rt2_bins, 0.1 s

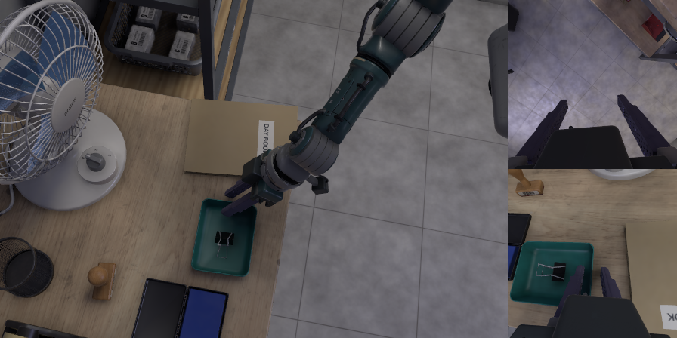R 416 -197 28, 47 -23 -85, -67 -72 -17, 26. L 305 298 245, 0 0 -100, 0 -100 0, 80. Camera 582 27 897, -25 -27 -93, -82 57 6

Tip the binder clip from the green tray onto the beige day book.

0 128 128 128 128 128 128 255 128 128 128 128 128 128 0
